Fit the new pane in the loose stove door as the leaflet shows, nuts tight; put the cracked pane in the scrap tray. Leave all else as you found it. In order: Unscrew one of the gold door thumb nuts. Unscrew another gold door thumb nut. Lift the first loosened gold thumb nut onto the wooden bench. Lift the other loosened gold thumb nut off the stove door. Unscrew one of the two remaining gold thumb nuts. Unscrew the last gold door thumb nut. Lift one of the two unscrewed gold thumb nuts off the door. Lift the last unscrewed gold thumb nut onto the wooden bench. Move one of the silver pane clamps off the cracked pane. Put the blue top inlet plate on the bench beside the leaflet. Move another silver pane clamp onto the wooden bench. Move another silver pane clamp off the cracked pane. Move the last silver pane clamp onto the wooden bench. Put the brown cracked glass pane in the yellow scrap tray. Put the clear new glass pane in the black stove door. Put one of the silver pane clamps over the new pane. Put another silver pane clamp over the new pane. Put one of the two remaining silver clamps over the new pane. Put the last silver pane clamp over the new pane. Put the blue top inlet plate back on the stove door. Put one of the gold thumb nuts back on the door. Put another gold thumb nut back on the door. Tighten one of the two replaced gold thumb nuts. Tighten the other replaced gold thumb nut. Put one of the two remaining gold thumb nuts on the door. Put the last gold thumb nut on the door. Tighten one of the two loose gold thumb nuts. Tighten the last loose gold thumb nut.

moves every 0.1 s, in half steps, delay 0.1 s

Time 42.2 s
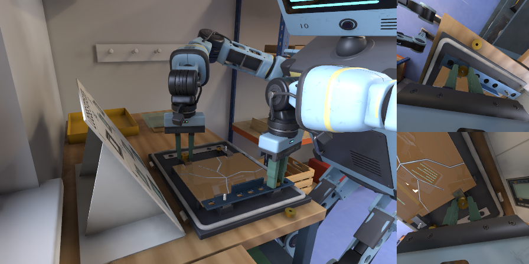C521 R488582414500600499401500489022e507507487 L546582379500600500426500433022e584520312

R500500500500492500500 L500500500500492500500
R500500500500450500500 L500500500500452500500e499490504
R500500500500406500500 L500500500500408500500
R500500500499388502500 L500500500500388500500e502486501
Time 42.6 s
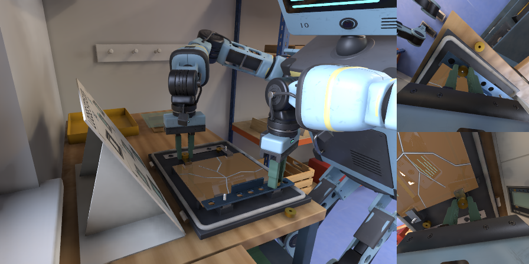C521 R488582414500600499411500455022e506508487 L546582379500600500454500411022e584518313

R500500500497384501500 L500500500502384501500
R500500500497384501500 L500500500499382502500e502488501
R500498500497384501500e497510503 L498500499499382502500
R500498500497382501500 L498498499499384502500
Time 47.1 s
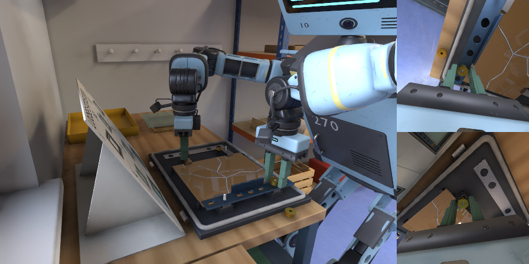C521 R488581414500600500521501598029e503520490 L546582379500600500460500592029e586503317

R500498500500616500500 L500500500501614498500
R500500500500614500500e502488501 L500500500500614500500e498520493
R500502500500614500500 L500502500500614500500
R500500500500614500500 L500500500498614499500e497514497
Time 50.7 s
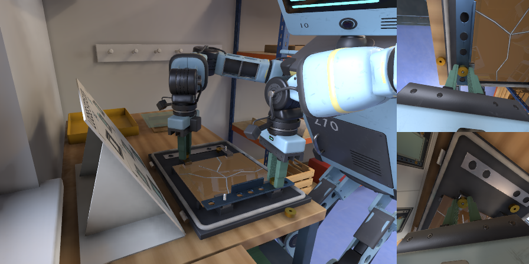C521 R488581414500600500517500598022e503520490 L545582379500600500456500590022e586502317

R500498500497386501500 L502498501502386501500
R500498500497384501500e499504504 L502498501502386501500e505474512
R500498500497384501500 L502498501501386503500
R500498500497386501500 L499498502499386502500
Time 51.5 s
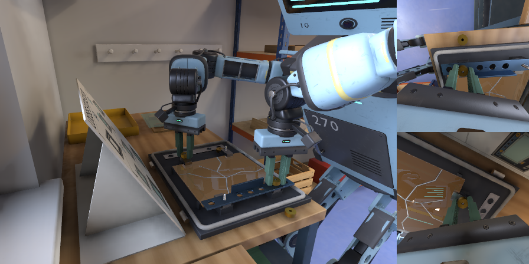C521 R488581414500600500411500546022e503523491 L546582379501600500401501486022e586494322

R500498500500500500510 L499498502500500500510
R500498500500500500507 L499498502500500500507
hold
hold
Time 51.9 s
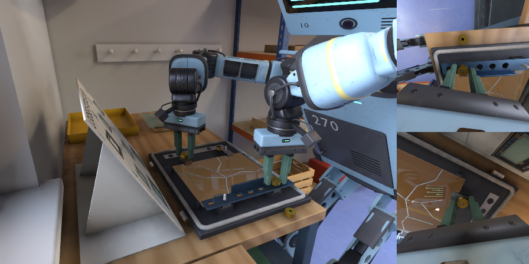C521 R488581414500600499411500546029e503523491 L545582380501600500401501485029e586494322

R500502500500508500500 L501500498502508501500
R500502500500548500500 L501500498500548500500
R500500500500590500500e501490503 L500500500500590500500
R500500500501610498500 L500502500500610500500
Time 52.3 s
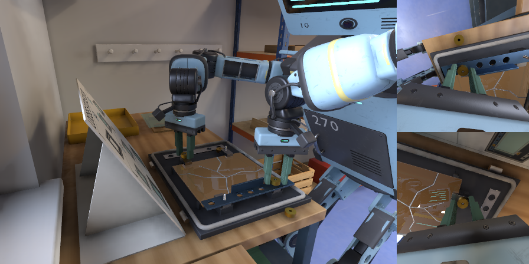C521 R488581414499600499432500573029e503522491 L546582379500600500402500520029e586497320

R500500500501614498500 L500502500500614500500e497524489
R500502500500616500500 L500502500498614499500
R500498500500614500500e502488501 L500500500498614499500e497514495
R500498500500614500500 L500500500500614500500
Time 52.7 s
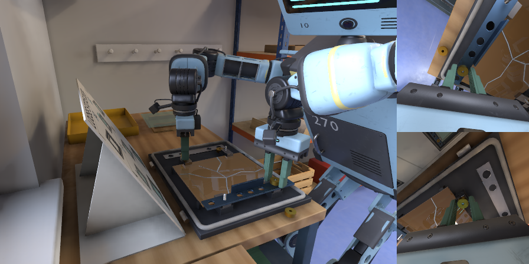C521 R488581414500600499511501599029e503520491 L546582379500600500451500587029e586502318

R500500500501614498500 L500500500500614500500
R500502500501614498500e503488499 L500500500499614497500
R500500500500614500500 L500500500498616499500e498518493
R500498500502614501500 L500500500498616499500
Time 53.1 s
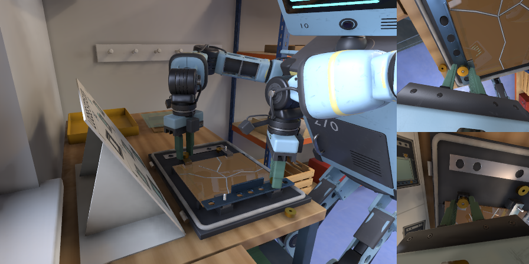C521 R488581414500600499582501557029e504518490 L546582379500600500534500594029e585507316

R500498500501614498500 L500500500500614500500e497516497
R500502500501616498500 L500502500501614498500
R500500500500616500500 L500500500498614499500e500514494
R500500500502614501500 L500500500498614499500
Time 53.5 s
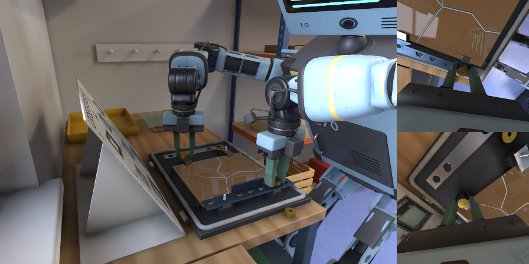C521 R488581414500600499597500475029e504516490 L545582379500600500593500536029e585510314

R500500500500614500500 L500500500498614499500e499512496
R500500500500614500500 L500500500501614498500
R502500501501614498500e503486497 L500500500500614500500e499512497
R500500500501614498500 L500500500500614500500
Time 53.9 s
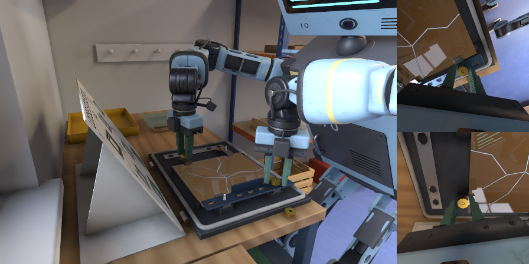C521 R488581414500600499545499410029e505514490 L546582379500600500589500454029e585513314

R500500500500614500500 L500500500498614499500
R500502500503614499500e504484495 L500500500498614499500e501512496
R500500500503606499471 L499500502500608500471
R500498500500568500500 L500500500500568500500
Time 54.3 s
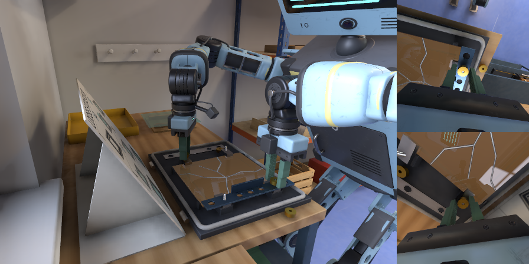C521 R488581414500600499464499407026e505511489 L546582380500600500525500403026e584516313

hold
R500500500500504500500
R500500500500492500500 L500500500500492500500
R500500500500452500500 L500500500500452500500e502488501
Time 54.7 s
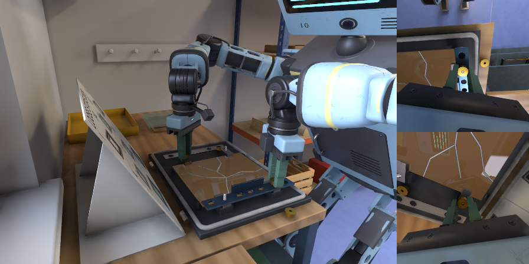C521 R488581414500600499455499410022e505511489 L546582379500600500516500401022e584517313

R500500500500410500500 L500500500500410500500
R500500500500390500500 L500500500500390500500e502488501
R500500500499386502500 L500500500502386501500
R500500500497384501500e498508506 L500500500501386503500e504484501
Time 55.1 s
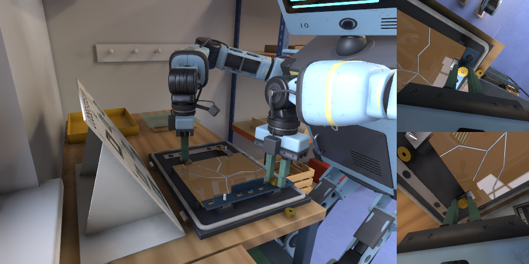C521 R488581414500600500539500408022e505514489 L546582379501600500585499448022e584515313

R500500500498386499500 L500500500499386502500
R500500500498386499500 L500500500500386500500e500482506
R500500500498386499500 L500500500502386501500
R500500500498386499500 L500500500501384503500e503484503
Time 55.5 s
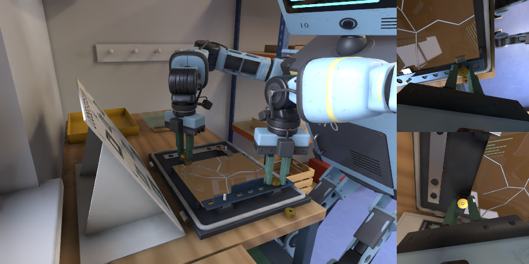C521 R488581414500600500591500459022e504516490 L545582380501600500598499520022e585511314

R500500500498386499500 L500500500499384502500
R500500500498384499500e498508506 L500500500499386502500e503480505
R500500500498384499500 L500500500499386502500
R500500500498386499500 L500500500499386502500e502480507
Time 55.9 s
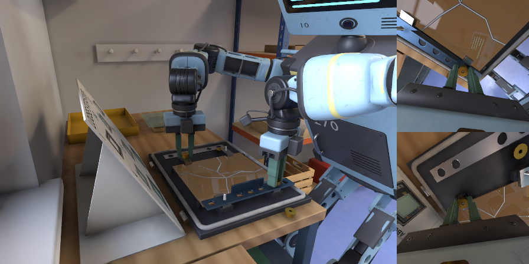C521 R488581414500600500591500542022e504518490 L545582379501600500549500587022e585507315

R500500500498386499500 L502500501499386502500
R500500500498386499500e499506504 L502500501499386502500e504476508
R500500500497386501500 L502500501499386502500
R500500500497386501500 L502500501502386501500e503478509
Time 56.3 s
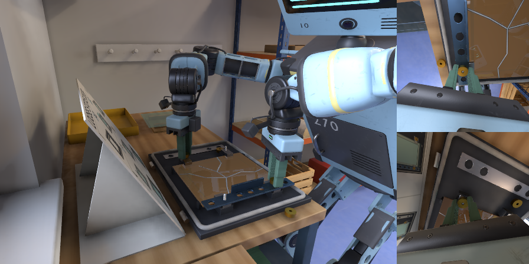C521 R488581414500600499528501596022e503520491 L545582379500600500466500594022e586503317

R500500500499386502500 L502500501502386501500
R500498500499384502500 L502500501502386501500
R500498500498384499500e499504502 L502500501501384503500e503478511
R500498500498386499500 L500500500501384503500
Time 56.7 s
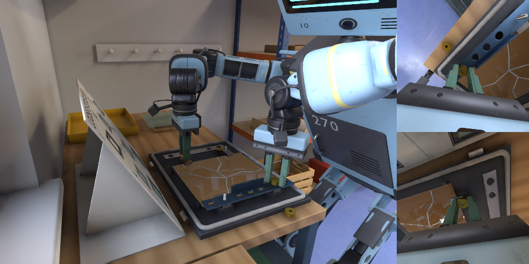C521 R488581414500600500445500584022e503522491 L546582379501600500407501536022e586498319

R500498500497394501500 L499498502500394500500e503470516
R500498500497432501500 L499498502500434500500
L499500502499476502500
R500500500500496500500
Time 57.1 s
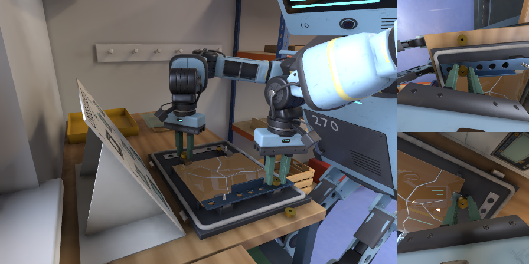C521 R488581414500600499411500546022e503523491 L546582379501600500401501485022e586494322

hold
hold
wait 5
R500502500500500500510 L499500502502502501510
R500502500500500500507 L499500502502502501507
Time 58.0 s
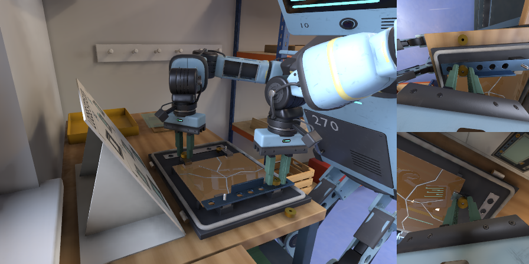C521 R488581414500600499411500546032e503523491 L546582379501600500401501485022e587495322

hold
L500498500
R500500500500526500500 L500498500500526500500
R500500500500572500500 L501500498498570499500
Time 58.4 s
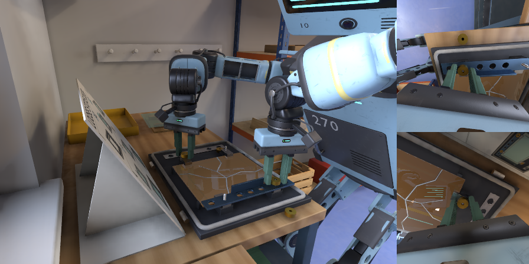C521 R488581414500600499415500552029e503523491 L546581380501600500400501493029e587495321

R500500500500604500500e502490501 L501502498498602499500e498522487
R500500500501612498500 L500500500500614500500
R500498500501614498500 L500500500500614500500e497524489
R500500500500614500500 L500500500498614499500
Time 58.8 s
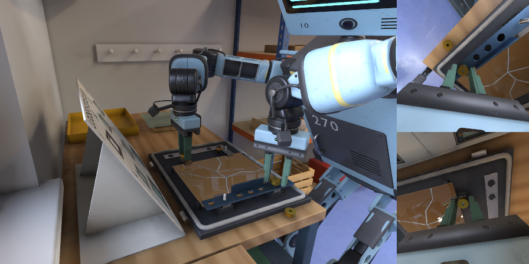C521 R488581414500600499490501599029e503521491 L546581379500600500433500575029e586500318

R500500500500614500500e502488501 L500500500498614499500e496520492
R499500502501614498500 L500502500501614498500
R500500500501614498500 L500500500501614498500e498520493
R501500498500616500500 L498500499500614500500
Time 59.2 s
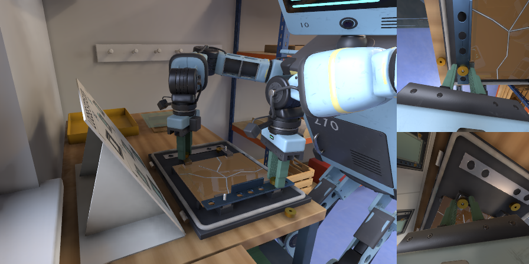C521 R488581414500600499560501580029e504520491 L546582379501600500502500600029e586505316

R500500500500616500500e503486499 L500500500498614499500e497516495
R500500500500614500500 L500502500498614499500
R500500500501614498500 L500500500500616500500e499512496
R500500500501614498500 L500500500500616500500
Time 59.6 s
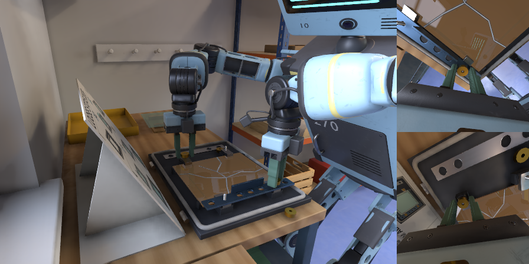C521 R488581414500600499600500507029e504517490 L546582379500600500577500564029e585509315

R500500500503614499500 L500500500498614499500
R500500500503614499500 L500502500498614499500e497518497
R500500500500614500500e503484497 L500500500501614498500
R500500500500614500500 L500500500499614497500
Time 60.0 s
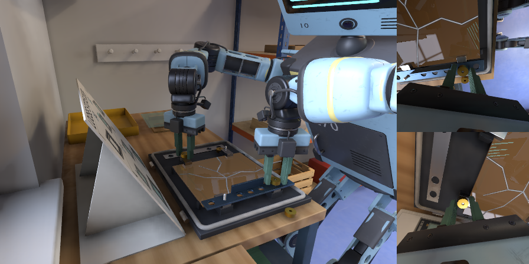C521 R488581414500600499571499429029e504515490 L546582379501600500599500483029e585513314

R500498500500614500500 L500500500498614499500e499510496
R500500500503614499500 L500500500500614500500
R500500500503614499500 L500500500500614500500
R500502500500616500500e504482495 L500502500500614500500e500512500
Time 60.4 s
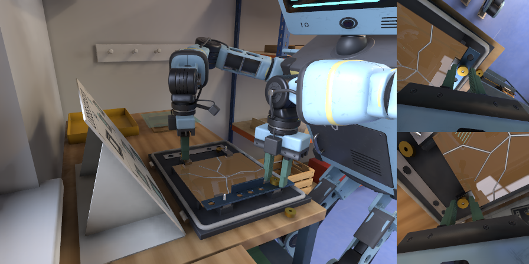C521 R488581414500600500493500400029e505513489 L546582379500600500552500415029e584516313

R500500500500590500471 L500500500500590500471
R502498501500542500500 L500498500500544500500
R500500500500510500500 L500500500
hold
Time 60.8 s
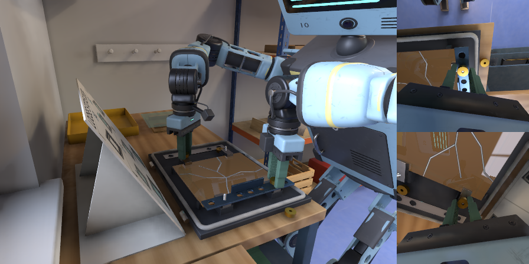C521 R488581414500600499454499411022e505510489 L546582379500600500514500401028e585517313

hold
hold
R500500500500474500500 L500500500500474500500
R500500500500430500500 L500500500500428500500e499492504
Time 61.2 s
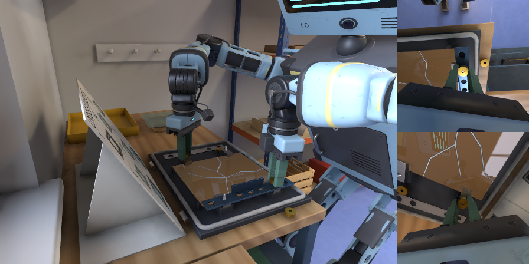C521 R488581414500600499460499408022e505511489 L546582379500600500521500402022e585517313

R500498500500398500500 L500498500500398500500
R500498500500386500500 L500498500500388500500e501484504
R500498500497386501500 L500498500500386500500
R500498500497386501500 L500498500499384502500e500482506
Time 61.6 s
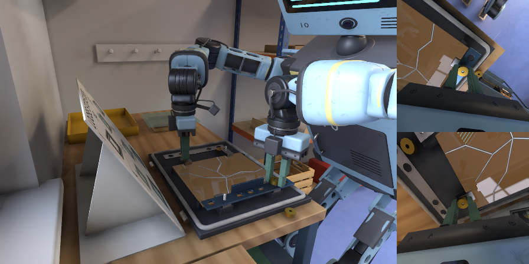C521 R488581414500600499539499408022e505514489 L546582379501600500585499448022e585514314

R500496500499386502500 L500498500499384502500
R500496500498386499500e499506504 L500496500501386503500e503482505
R500496500498386499500 L500496500501386503500
R500496500497384501500 L500496500499386502500e503480505
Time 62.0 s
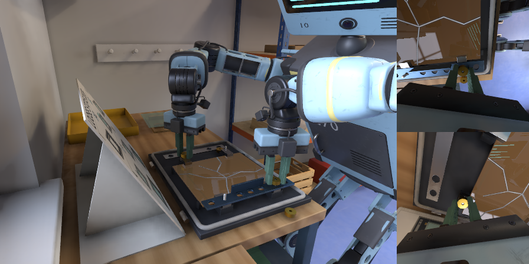C521 R488581414500600500595500469022e504516490 L546581379501600500595499530022e585511314

R500496500497384501500 L500496500499386502500
R500494500497386501500 L500496500499386502500e502480507
R500494500497386501500 L500494500499386502500
R500494500499386502500e499502502 L500494500499386502500e504476508
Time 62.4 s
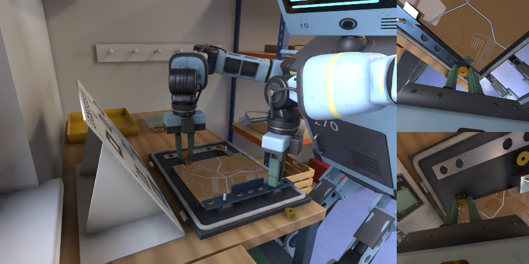C521 R488581414500600499586500551022e504519491 L546581379501600500540500592022e585507316

R500494500499386502500 L500494500499384502500
R500494500497386501500 L500494500499384502500e504476508
R500492500497384501500 L500494500499386502500
R500492500497384501500 L500492500499386502500e505472510
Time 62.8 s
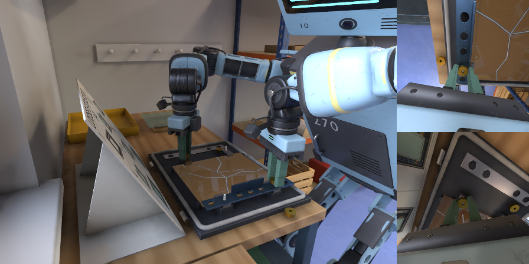C521 R488581414500600499506501600022e503521491 L546581379501600500447500585022e586503317

R500492500499386502500 L500492500499386502500e504470514
R500492500499386502500 L500492500499386502500e506468514
R499500502500386500500e500502500 L500492500499386502500e506468514
R499504502500386500500 L502500501500386500500e504474514
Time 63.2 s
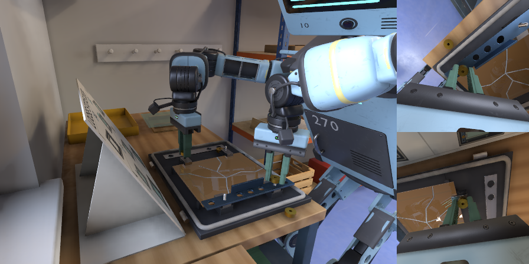C521 R488580414499600499437500578022e503522491 L546580379500600500403500526022e587496320

R500500500500412500500 L500500500500410500500
R500500500500456500500 L500500500500456500500
hold
hold
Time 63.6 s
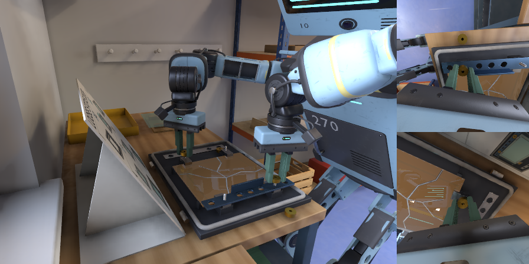C521 R488580414500600499411500546022e503522491 L545580379500600500401500486022e587494322

hold
hold
hold
L500502500
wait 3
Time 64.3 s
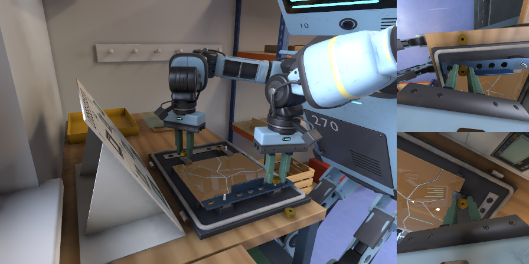C521 R488580414500600499411500546022e503522491 L545581379500600500401500486022e587494322

R500484500500518500500 L503480499500524500500
R499472502500540500500 L507464498500554500500
R495472509500560500500 L520470489500580500500e517526465
R491482516501574498500 L531486480498598499500
